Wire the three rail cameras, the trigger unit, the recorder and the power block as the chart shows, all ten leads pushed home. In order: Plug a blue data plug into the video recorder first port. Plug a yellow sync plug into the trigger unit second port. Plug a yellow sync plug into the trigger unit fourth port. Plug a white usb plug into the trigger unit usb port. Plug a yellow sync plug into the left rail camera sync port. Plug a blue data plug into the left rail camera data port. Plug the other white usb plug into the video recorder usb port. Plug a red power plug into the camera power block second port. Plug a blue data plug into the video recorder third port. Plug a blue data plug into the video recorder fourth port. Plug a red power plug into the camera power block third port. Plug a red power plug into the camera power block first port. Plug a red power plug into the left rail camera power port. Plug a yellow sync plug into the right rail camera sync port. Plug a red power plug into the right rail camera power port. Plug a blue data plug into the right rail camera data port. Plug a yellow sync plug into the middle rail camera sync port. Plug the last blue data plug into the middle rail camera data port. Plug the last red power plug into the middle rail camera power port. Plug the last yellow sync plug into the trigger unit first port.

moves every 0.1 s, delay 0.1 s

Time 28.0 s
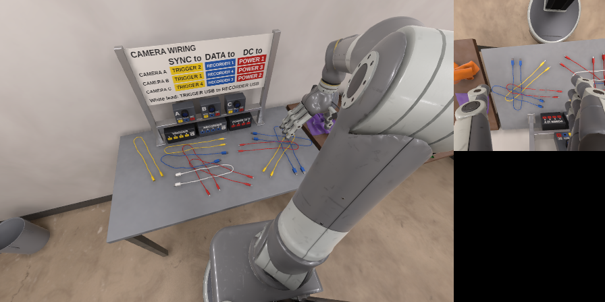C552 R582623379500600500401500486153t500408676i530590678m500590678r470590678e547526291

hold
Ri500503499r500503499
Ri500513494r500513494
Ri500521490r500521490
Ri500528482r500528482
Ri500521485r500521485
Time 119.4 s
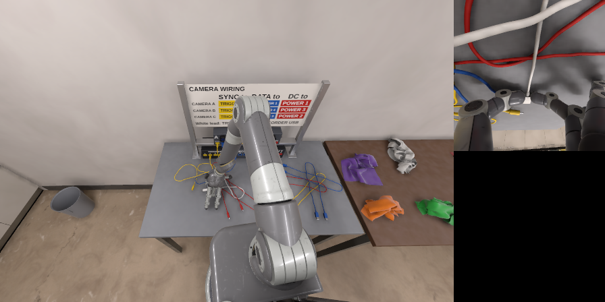C552 R471745368459590483522492403009t500480658i530619662m500512660r470617663e520588360

Ri500496503m500489494r500499500
Ri500494504r500499500
Rt500508496i500493505m500488493r500496503
Rm500487493r500494504
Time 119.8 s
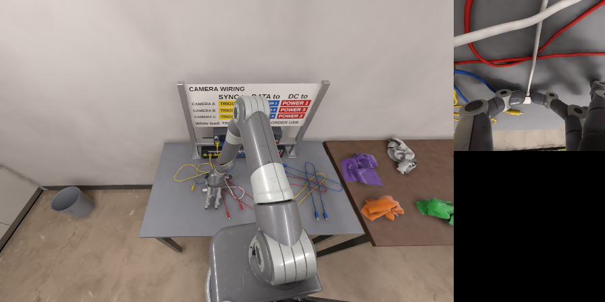C552 R471745368459590483522492403009t500480658i530616664m500512660r470616664e519588360

Rt500509495i500494504m500486492
Ri500507495r500509493
Ri500515487r500514489
Ri500515486
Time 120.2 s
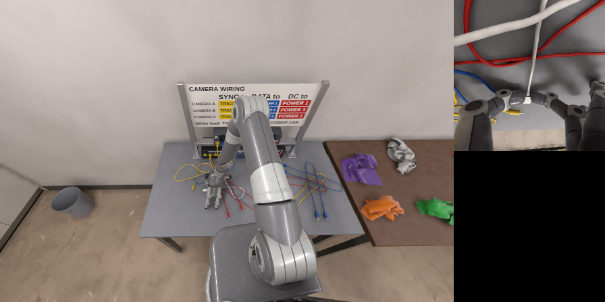C552 R471745368459590483522491403009t500480658i530621660m500512660r470618662e519588360

Ri500510490r500508493
Ri500501499
Ri500497503
hold
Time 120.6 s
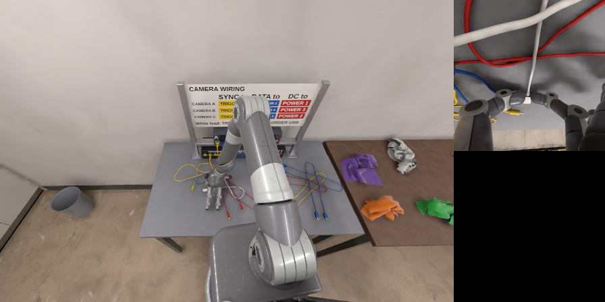C552 R471745368459590483522492403009t500480658i530628653m500512660r470626656e520588360

hold
hold
hold
R500491500500502500500
R500479500500504500500
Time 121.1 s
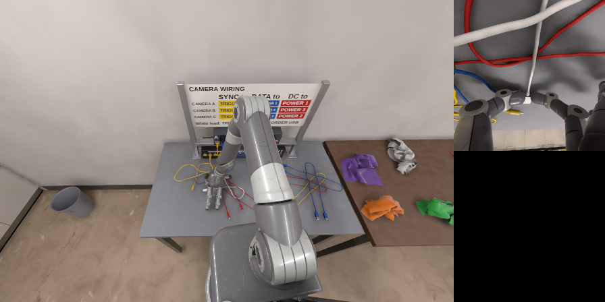C552 R471744368459590484521492403009t500480658i530626655m500512660r470626655e520587359

R501464501500507500500
R504453500500511500500
R514450501500517500500
R524454503500521500500
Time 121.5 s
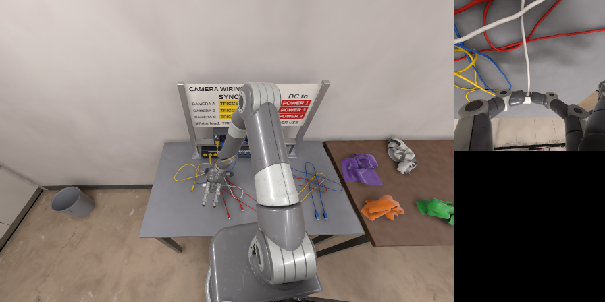C552 R474725369457590492503492400009t500480658i530626655m500512660r470626655e526569351

R532470505500523501500
R535488505499522501500e537488492
R536498506499521501500e528494495
R533503505500519500500e526499497
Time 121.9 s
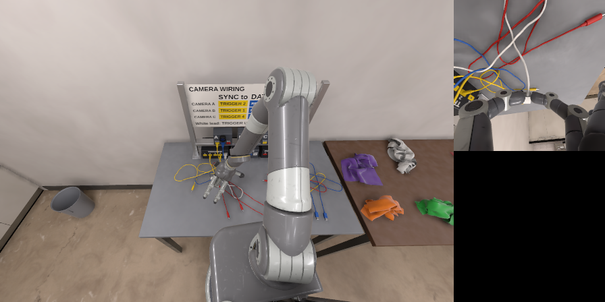C552 R489717371456590507469492405009t500480658i530626655m500512660r470626655e541560346

R532507504500517500500e514501499
R531508504500517500500e498501501
R536509506500520500500e488501502
R546512508500526500500
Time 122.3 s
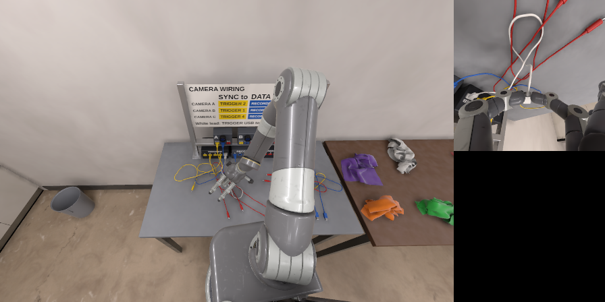C552 R504720373460590519443491418009t500480658i530626655m500512660r470626655e543561346

R553513510501529500500
R556514510501530499500
R555514509500531499500
R554514510500531499500
